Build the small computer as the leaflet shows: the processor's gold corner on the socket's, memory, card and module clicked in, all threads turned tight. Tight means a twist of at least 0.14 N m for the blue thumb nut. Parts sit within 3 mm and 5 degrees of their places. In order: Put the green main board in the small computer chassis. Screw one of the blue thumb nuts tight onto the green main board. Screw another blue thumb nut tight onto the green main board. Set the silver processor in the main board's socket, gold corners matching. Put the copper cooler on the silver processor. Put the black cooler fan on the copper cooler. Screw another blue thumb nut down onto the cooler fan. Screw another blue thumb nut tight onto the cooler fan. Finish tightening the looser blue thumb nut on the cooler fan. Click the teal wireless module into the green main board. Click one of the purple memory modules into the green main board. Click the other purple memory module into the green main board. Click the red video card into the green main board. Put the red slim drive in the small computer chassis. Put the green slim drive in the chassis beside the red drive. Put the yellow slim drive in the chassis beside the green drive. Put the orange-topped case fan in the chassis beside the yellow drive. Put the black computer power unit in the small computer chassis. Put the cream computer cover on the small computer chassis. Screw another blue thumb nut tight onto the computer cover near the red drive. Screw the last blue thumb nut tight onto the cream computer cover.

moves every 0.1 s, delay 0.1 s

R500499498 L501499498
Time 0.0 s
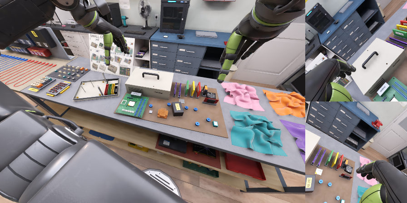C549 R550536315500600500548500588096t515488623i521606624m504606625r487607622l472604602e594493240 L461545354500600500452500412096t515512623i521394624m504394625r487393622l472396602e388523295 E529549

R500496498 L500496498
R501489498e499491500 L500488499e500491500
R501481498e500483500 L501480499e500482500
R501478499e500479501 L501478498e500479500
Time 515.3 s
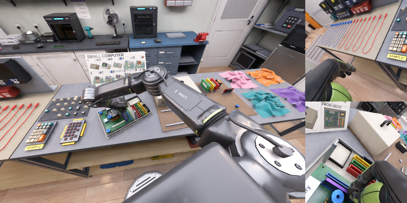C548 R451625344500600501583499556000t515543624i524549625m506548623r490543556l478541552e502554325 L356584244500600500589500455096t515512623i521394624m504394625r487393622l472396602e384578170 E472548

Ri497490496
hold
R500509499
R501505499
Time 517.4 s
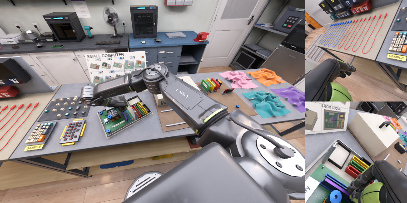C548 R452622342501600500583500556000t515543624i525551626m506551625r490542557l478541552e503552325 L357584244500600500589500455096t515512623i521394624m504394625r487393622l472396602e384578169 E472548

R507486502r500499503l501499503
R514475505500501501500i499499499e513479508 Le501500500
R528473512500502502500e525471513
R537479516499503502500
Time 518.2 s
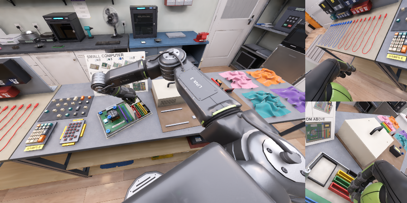C548 R464611348497600499585503553000t515543623i524551625m506551625r490541560l479540555e516542331 L356584244500600500589500455096t515512623i521394624m504394625r487393622l472396602e384578169 E472548

hold
hold
hold
R503500500
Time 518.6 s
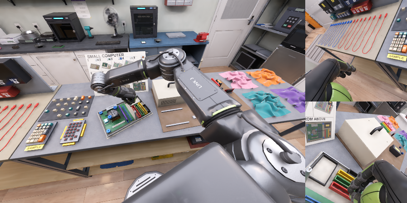C548 R464611348498600499585503553000t515543623i524551625m506551625r490541560l479540555e516542331 L357584244500600500589500455096t515512623i521394624m504394625r487393622l472396602e385578169 E472548

hold
hold
hold
R516493506500501501500t500501500i500499500m500501500r500500501
R532488513500503502500t500496500i501504500m500505500r500500502l500500502e528482507
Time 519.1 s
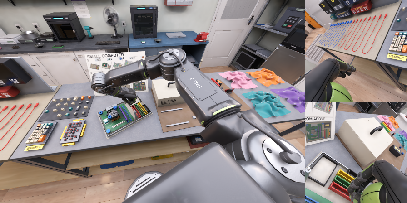C548 R465611348498600499585503553000t515543623i524551625m506551625r490541560l479540555e519541332 L357584244501600500589500455096t515512623i521394624m504394625r487393622l472396602e385578169 E472548

R542485518500504502500t500490501i501510501m500510501r500499505e537478507
R546484519499504502500t500488500i500511500m500511501
R548484520499504503500t500491500r500499503l500500502
R548484521499504503500t500497501i499503500
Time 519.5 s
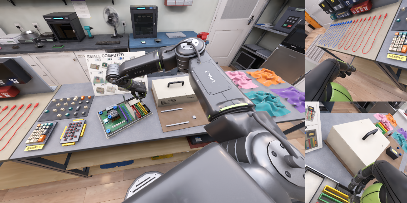C548 R483605356494600499587506548012t515533624i525560626m506561625r490540565l478540557e538533335 L357584244500600500589500455096t515512623i521394624m504394625r487393622l472396602e384578169 E472548

R548486520499504502500t500499501i499501500r500500501l500500502
R548488520499504502500
R550491521499504502500
R550495521499504502500l501499501
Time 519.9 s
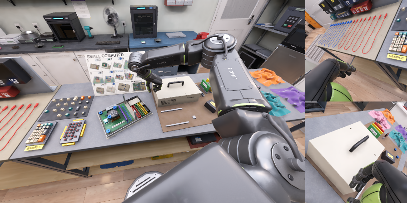C548 R504599366489599498590511543016t515531625i524562626m506563625r490540566l478540559e559532334 L356584244501600500589500455096t515512623i521394624m504394625r487393622l472396602e384578169 E472548

R550498521499504503500
R550499521499504503500e536502489
R550499521499504502500
R549499521499504502500
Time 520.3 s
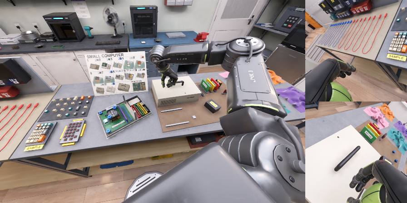C548 R525598375485599496592515537016t515531625i524562625m506563625r490540566l479539560e575533329 L356584244501600500589500455096t515512623i521394624m504394625r487393622l472396602e384578169 E472548

R550499521499504503500
R550499521499504503500
R549499521499504502500
R549499521499505502500
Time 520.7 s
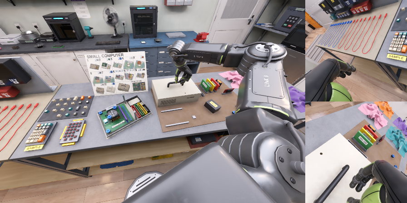C548 R547599385480598495593520531016t515531625i524562625m506563625r490540566l479539560e586537324 L356584244500600500589500455096t515512623i521394624m504394625r487393622l472396602e384578169 E472548

R549499520499505502500
R549499520499504502500
R549499520499504503500
R547501520500504503500
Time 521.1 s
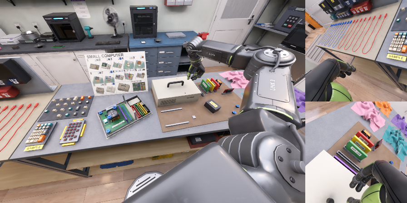C548 R569599394476597494594524524016t515531625i524562625m506563625r490540566l479539560e589539322 L356584244500600500589500455096t515512623i521394624m504394625r487393622l472396602e384578169 E472548

R542512518500504502500
R534524515500503501500
R520537509
R506545502
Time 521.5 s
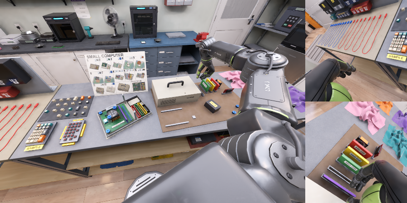C548 R586606402473596494594528519016t515531625i524562625m506563625r490540566l479539560e586544325 L356584244500600500589500455096t515512623i521394624m504394625r487393622l472396602e384578169 E472548

R500539499
R499527499
R499513499
hold
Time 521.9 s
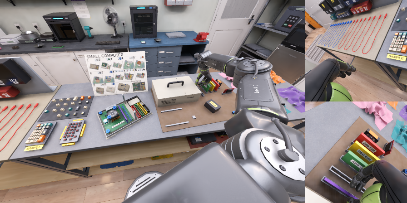C548 R586622402473596494594527519016t515531625i524562625m506563625r490540566l479539560e585549326 L356584244500600500589500455096t515512623i521394624m504394625r487393622l472396602e384578169 E472548

hold
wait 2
R500499499
R499499498
R498499498
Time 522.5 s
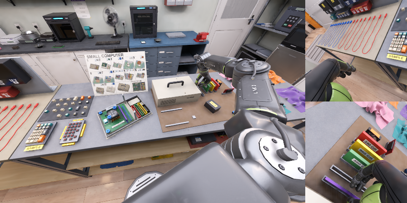C548 R586622402473596495594527519016t515531625i524562625m506563625r490540566l479539560e585549326 L356584244500600500589500455096t515512623i521394624m504394625r487393622l472396602e384578169 E472548

hold
hold
R500509499499501501500
R501519500
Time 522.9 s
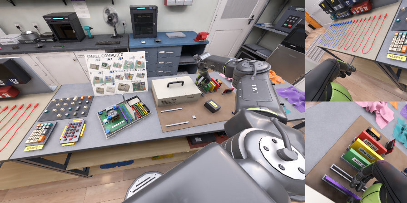C548 R586624402473596494594528518016t515531625i524562625m506563625r490540566l479539560e584550326 L356584244500600500589500455096t515512623i521394624m504394625r487393622l472396602e384578169 E472548

R501519500500500501500
R501512499
R501505498
R500500499
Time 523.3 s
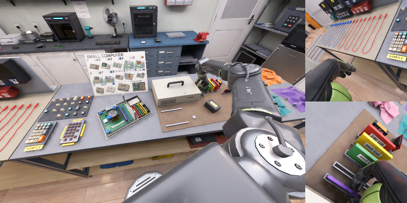C548 R586630402472596494594529518016t515531625i524562625m506563625r490540566l479539560e583553327 L356584244500600500589500455096t515512623i521394624m504394625r487393622l472396602e384578169 E472548

hold
hold
Rt500506500i500495500m500495500
hold
Rt500506500i500494500m500495500
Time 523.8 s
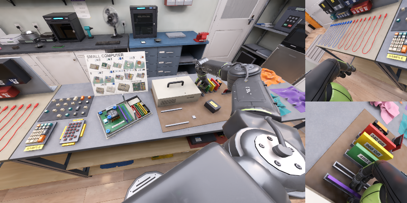C548 R586630402472596494594529518011t515534625i524560626m506560626r490540566l479539560e583553327 L356584244500600500589500455096t515512623i521394624m504394625r487393622l472396602e384578169 E472548

Rt500506500i500494500m500495500
Rt500501500i500499500m500495500
Rt500504499i499497499m500498499
Rt501509497i499495498m500497498r500500498l500500499
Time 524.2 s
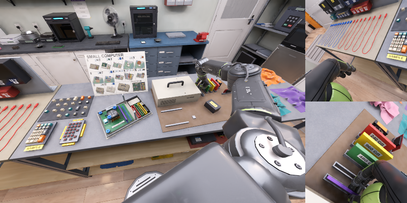C548 R586630402472596494594528518006t515536625i524557626m506556626r490540566l479539560e583553327 L356584244500600500589500455096t515512623i521394624m504394625r487393622l472396602e384578169 E472548

Rt501514495i499493498m500495497r500500497l500500497
Rt501514495i499493497m500494497l501500497
Ri498492497r500500497
Rr500500497l501501497
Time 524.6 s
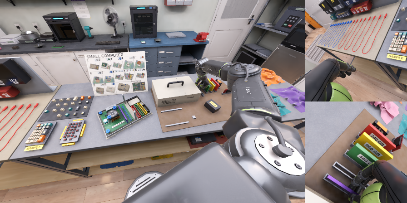C548 R586630402472596494594528518003t515538624i524556626m506557626r490540563l479539557e582553327 L356584244500600500589500455096t515512623i521394624m504394625r487393622l472396602e384578169 E472548

hold
Rr500500497l500500498
Rm499494497r500500497l500500498
hold
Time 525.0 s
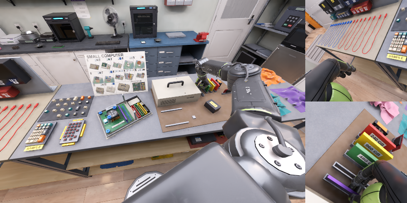C548 R586630402472596494594528518003t515538624i524557626m506557626r490540560l479540554e582553327 L356584244500600500589500455096t515512623i521394624m504394625r487393622l472396602e384578169 E472548

R500496499
R500493499r500501498l500501498
R499487498
R499482498
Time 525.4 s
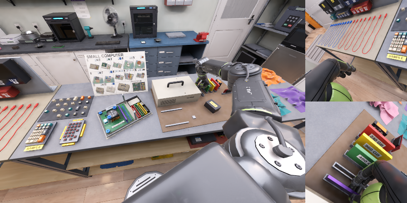C548 R586628402472596494594528518003t515539624i524557626m506557625r490540558l479540552e583552326 L356584244500600500589500455096t515512623i521394624m504394625r487393622l472396602e384578169 E472548

R500473499r499501499l500501499
R500460499e504481498
R499451498
R497448497t501511496r500502499
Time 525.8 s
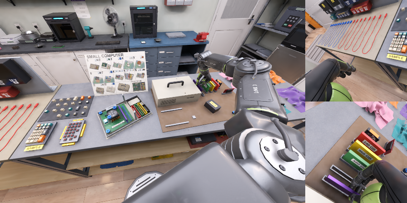C548 R586615402472596494594529518002t515539624i524556626m506557625r490541556l478542551e586545325 L356584244500600500589500455096t515512623i521394624m504394625r487393622l472396602e384578169 E472548

R488452493500499500500
R475460488500498499500
R464472483500497499500
R456486480500496499500
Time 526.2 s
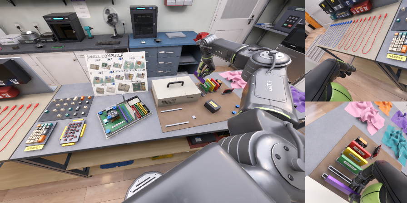C548 R578596399473596494594528520002t515539624i524556626m506557625r490543556l478542551e589538322 L356584244500600500589500455096t515512623i521394624m504394625r487393622l472396602e384578169 E472548

R453495479500496499500
R451499478500495499500
R451500478500495499500
R451500478500496500500e488492506
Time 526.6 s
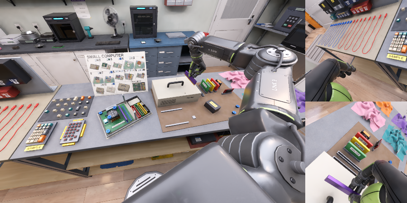C548 R557594390475597493593525527002t515539624i524556626m506557625r490543556l478542551e588537323 L356585244500600500589500455096t515512623i521394624m504394625r487393622l472396602e384578169 E472548

R451499478500496500500
R452498478500496499500
R453499478500495499500
R452500478501495499500
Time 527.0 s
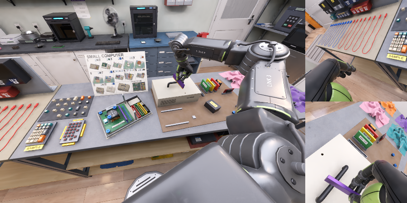C548 R536594380477597493591524533002t515539624i524556626m506557625r490543556l478542551e580534327 L356584244500600500589500455096t515512623i521394624m504394625r487393622l472396602e384578169 E472548

R452500478500496499500
R453499478500496500500
R452499478500495500500
R453499478500496499500e464493509
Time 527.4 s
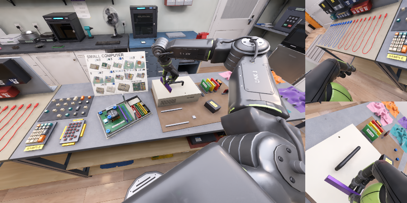C548 R514594371479598492589522539002t515539624i524556626m506557625r490543556l478542551e567532332 L356584244500600500589500455096t515512623i521394624m504394625r487393622l472396602e384578169 E472548

R453499479500496499500e461491507
R452498479500495500500e460495506
R453498479501495500500e459498504
R453499478501496499500
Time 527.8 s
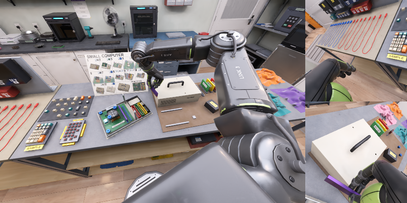C548 R493594362481598491587521545002t515539624i524556626m506557625r490543556l478542551e549529334 L356584244500600500589500455096t515512623i521394624m504394625r487393622l472396602e384578169 E472548

R453499478500496499500
R453499479500496500500
R454502479500495500500
R456506479500496499500
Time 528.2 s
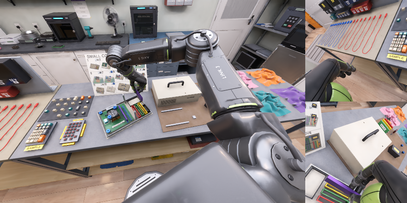C548 R471594352484598491584519551002t515539624i524556626m506557625r490543556l478542551e529530333 L356584244500600500589500455096t515512623i521394624m504394625r487393622l472396602e384578169 E472548

R463517482501497499500
R475533488501497500500
R488544494
R497547498m500493497
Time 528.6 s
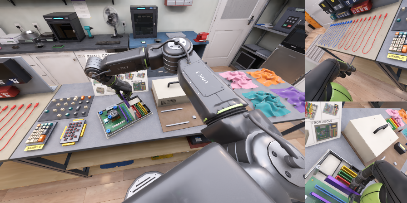C548 R457605346486599490582517555002t515539624i524556626m506557625r490543556l478542551e516538331 L357584244501600500589500455096t515512623i521394624m504394625r487393622l472396602e385578169 E472548

R501543500
R502531500
R501518499
R501506499
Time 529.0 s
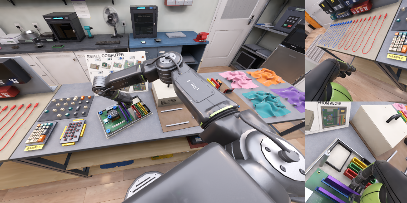C548 R456622345486598490582517555002t515539624i524556626m506557626r490543556l478542551e514546330 L357584244500600500589500455096t515512623i521394624m504394625r487393622l472396602e384578169 E472548

hold
hold
hold
hold
hold
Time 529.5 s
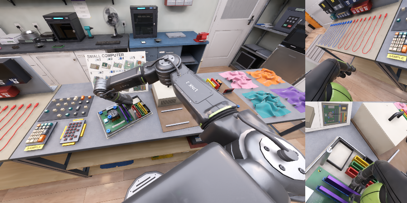C548 R456623345485598491581517555002t515539624i524556626m506557626r490543556l478542551e514546330 L357584244500600500589500455096t515512623i521394624m504394625r487393622l472396602e384578169 E472548

R503498500
hold
R502499500
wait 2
R501501499501501497500
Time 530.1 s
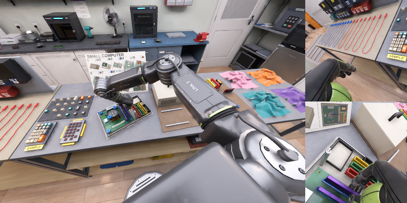C548 R457623346485598491582517555002t515539624i524556626m506557626r490543556l478542551e514546331 L357584244500600500589500455096t515512623i521394624m504394625r487393622l472396602e384578169 E472548

R500503499503501495500
R500503498503501495500t502510497m500493496
R500502498503501495500
hold
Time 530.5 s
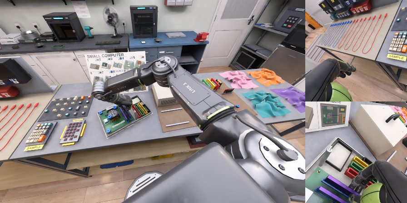C548 R457624345492600494583510554002t515539624i524556626m506556625r490543556l478542551e509547328 L357584244500600500589500455096t515512623i521394624m504394625r487393622l472396602e385578169 E472548

hold
hold
R502499500
hold
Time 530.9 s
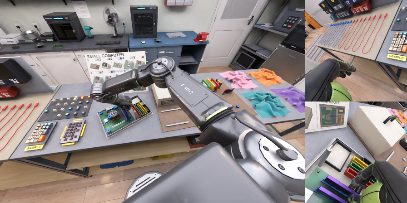C548 R456624345494600495584508554002t515538624i524556626m507556625r490543556l478542551e509548328 L357584244500600500589500455096t515512623i521394624m504394625r487393622l472396602e384578169 E472548

hold
R502500500501499500500
hold
hold
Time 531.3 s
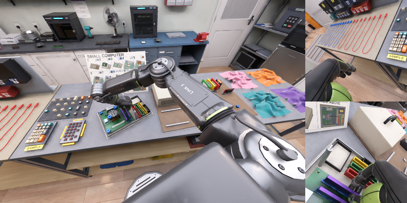C548 R457625346494600496583507555002t515538624i524556626m507556625r490543556l478542551e509548328 L357584244500600500589500455096t515512623i521394624m504394625r487393622l472396602e385578169 E472548

R502499500501500501500
hold
hold
R501500499501499499500
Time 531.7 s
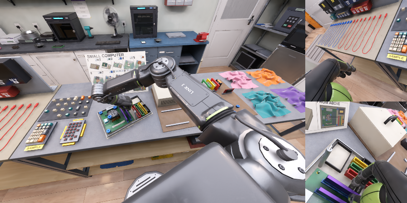C548 R457625346493600497583508555002t515538624i524556626m507556625r490543556l478542551e509548328 L357584244500600500589500455096t515512623i521394624m504394625r487393622l472396602e384578169 E472548

R501501498502499498500
R501502498
R501503499
R502504500
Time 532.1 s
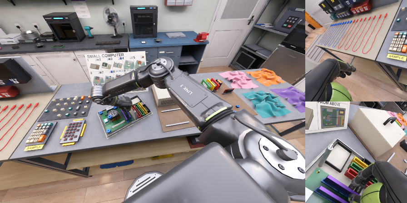C548 R457626346495600499583505556002t515538624i524556626m507556625r490543556l478542551e508548328 L357584244501600500589500455096t515512623i521394624m504394625r487393622l472396602e385578169 E472548

R502504500
hold
R501503499
hold
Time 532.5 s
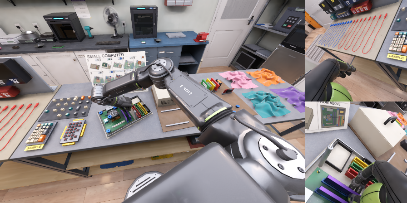C548 R457626346495600499583505556002t515538624i523555625m507555624r490543556l478542551e508549328 L356584244500600500589500455096t515512623i521394624m504394625r487393622l472396602e384578169 E472548

hold
R501498499
R501493499
R501493499
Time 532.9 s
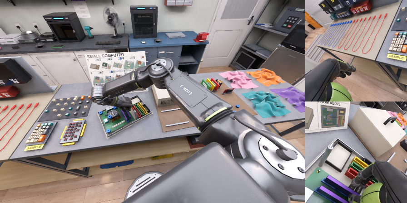C548 R457625346495600499583505556002t515538625i523555625m507555624r490543556l478542551e508548328 L357584244501600500589499455096t515512623i521394624m504394625r487393622l472396602e384578169 E472548

Rt501512496m499495498
hold
hold
R502499500502500499500
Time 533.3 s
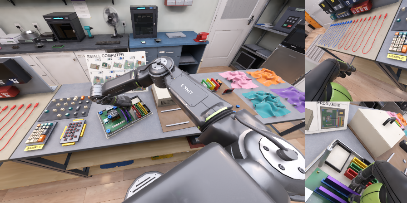C548 R457625345495600498583505556002t515538624i523555625m506556625r490543556l478542551e508547328 L357584244500600500589500455096t515512623i521394624m504394625r487393622l472396602e384578169 E472548

R502499500503500499500
hold
R501499499502499500500
hold
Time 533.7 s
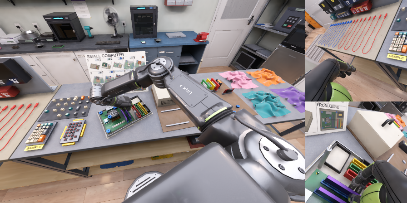C548 R457625345496600502582502557002t515538624i523555625m506556625r490543556l478542551e508547327 L357584244501600500589500455096t515512623i521394624m504394625r487393622l472396602e385578169 E472548

hold
hold
R502499500499501501500
R502500501497502501500
R502502501
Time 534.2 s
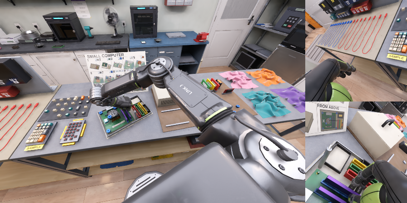C548 R457625346495600501583503556002t515538624i523555625m506556625r490543556l478542551e508548328 L357584244501600500589500455096t515512623i521394624m504394625r487393622l472396602e385578169 E472548

R501504500
R501504499
R501503499
R502503499
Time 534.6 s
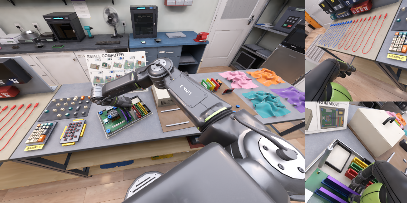C548 R457626346495600500583504555002t515538624i523555625m506556625r490543556l478542551e508549328 L357584244500600500589500455096t515512623i521394624m504394625r487393622l472396602e384578169 E472548

R502503499499500500500
hold
hold
R501498499501501498500
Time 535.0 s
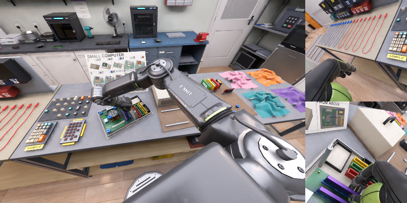C548 R457626346495600500583504555002t515538624i523555625m506555625r490543556l478542551e508549328 L357584244500600500589500455096t515512623i521394624m504394625r487393622l472396602e384578169 E472548

R501493499502501497500
R501493499
hold
hold
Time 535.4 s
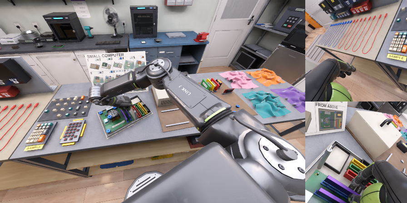C548 R457625346498600501584501555002t515538624i523555625m506556625r490543556l478542551e507548327 L357584244501600500589499455096t515512623i521394624m504394625r487393622l472396602e385578169 E472548

hold
R501502500500500499500m500496498
R501505500500499499500
R501505499
